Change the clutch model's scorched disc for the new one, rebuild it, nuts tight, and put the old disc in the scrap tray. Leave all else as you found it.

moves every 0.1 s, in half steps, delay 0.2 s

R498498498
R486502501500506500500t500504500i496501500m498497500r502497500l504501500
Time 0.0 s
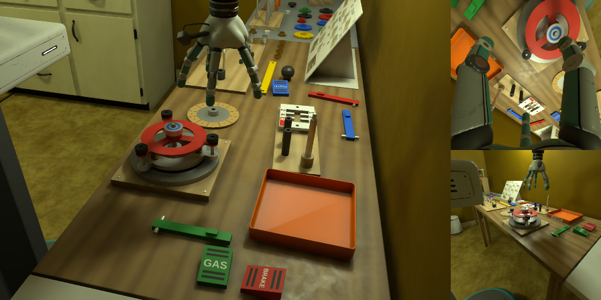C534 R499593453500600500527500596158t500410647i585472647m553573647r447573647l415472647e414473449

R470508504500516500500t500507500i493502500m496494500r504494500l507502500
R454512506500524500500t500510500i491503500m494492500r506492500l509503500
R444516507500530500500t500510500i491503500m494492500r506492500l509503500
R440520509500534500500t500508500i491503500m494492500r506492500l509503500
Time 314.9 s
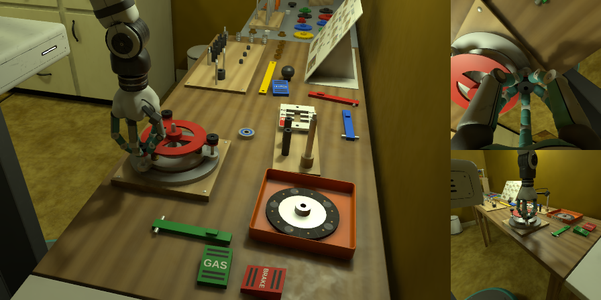C534 R454626438500600500412500547027t500478647i520493647m512517647r487517647l480493646e411471442

R498500498502604500500t500509496i489505494m493491494r506492494l509503495
R498498498500604500500t500511494i484506491m491487491r508487491l514504491
R498498498500604500500t500510495m491488492l513504492
R498498500500604500500m492489493
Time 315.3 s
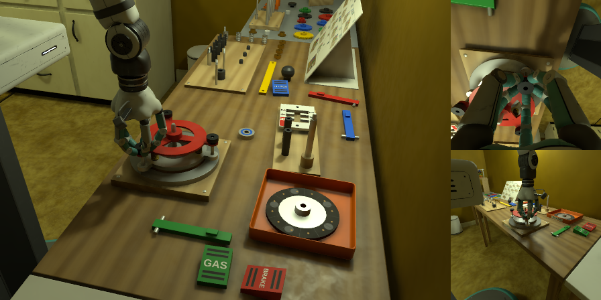C534 R454626438500600500470500596024t500480646i518493646m511516646r489517646l481494646e411471442

R498496498500604500500i486506492l513503493
R498496498500604500500
R498496498500604500500
R498496498500604500500
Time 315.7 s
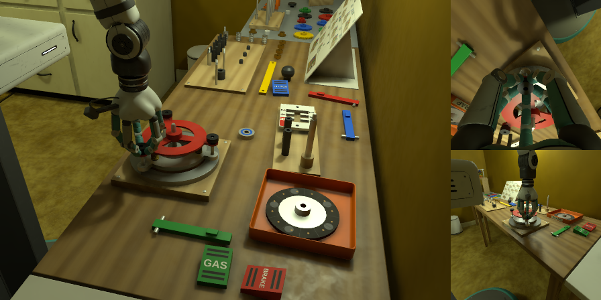C534 R454626438500600500556500583024t500480646i518493646m511515646r489517646l481494645e411471442

R498496498500604498500
R496496498500604498500
R496496498500604500500
R498498498502604500500
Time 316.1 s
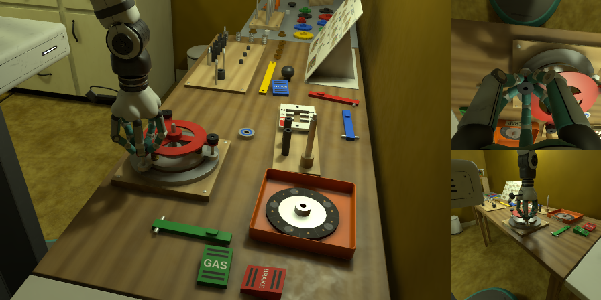C534 R454626438500600500598500518024t500480646i518493646m511516646r489517646l481494645e411471442

R496498498502604500500
R496496498500604500500
R496496498500604500500
R496498498500604500500
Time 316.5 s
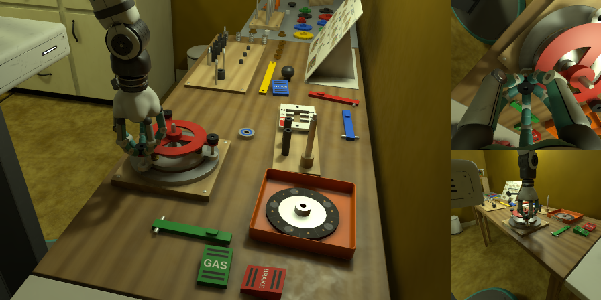C534 R454626438500600500582500443024t500480646i518493646m511516646r489517646l481494645e411471442

R496496498500604500500
R496496500500604500500
R496498500500604500500i486507492r506487493
R496496498500604500500
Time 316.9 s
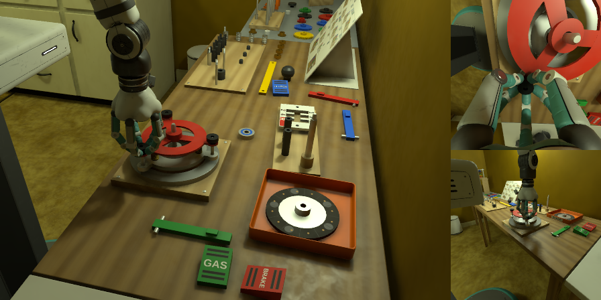C534 R454626438500600500526500403024t500480646i518493646m511516646r489517646l481494645e411471442

R496496500500604500500
R496498500500604500500
R496496500500602500500
R496496500500602500500
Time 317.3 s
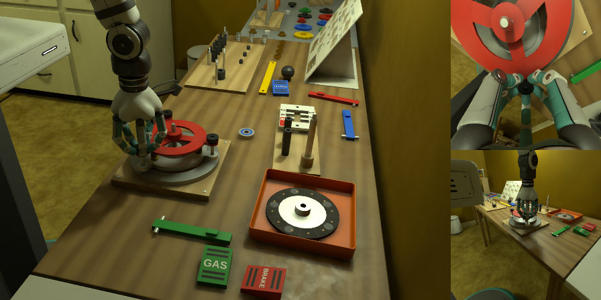C534 R454627438500600500441500419024t500480646i518493646m511516646r488517646l481494645e411471442

R496498500500604500500
R496498500500604500500
R496496500500576500500
R498496500500534500500
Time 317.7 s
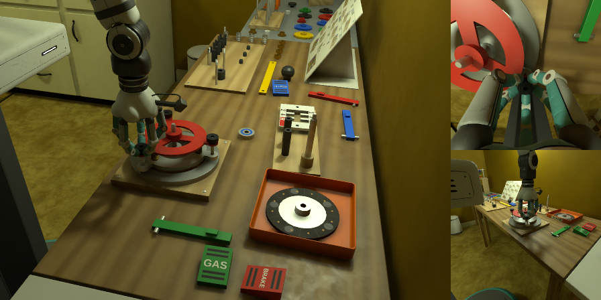C534 R454627438500600500403500476024t500480646i518493646m511516646r488517646l481494645e411471442

hold
hold
Rt500507497i490505495m494492495r505491495l509503496
R498496500500496498500t500502499i497501499m498498499r501497499l503501499
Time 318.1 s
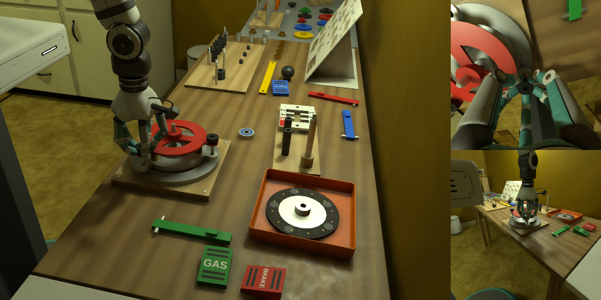C534 R454627438500600500400500491024t500480646i518493646m511516646r488517646l481494646e411471442

R498496500500494498500t500499500i501500500m500501500r499500500l499500500
R498498500500486500500r500501500
R498498500500450500500t500499499m501500499r500501499l499500499
R498498500500414500500i500500499m501500499r500501499
R498498498500398500500t500497500i503499500m502502500r498502500l497499500
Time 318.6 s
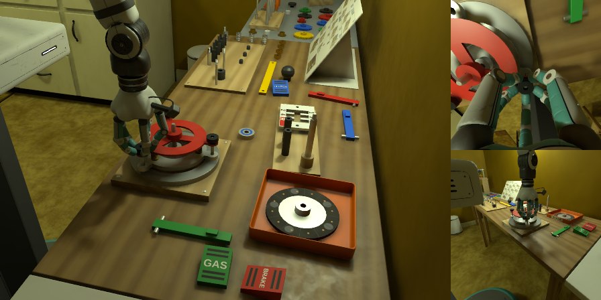C534 R454626438500600500402500481028t500478646i520493647m511518646r487518646l480494646e411471442

R498498498500396500500t500498500i503498499
R496498498500396500500
R496498498500396500500t500499500i502499500m502501500r499501500
R498498498500396500500l499499501
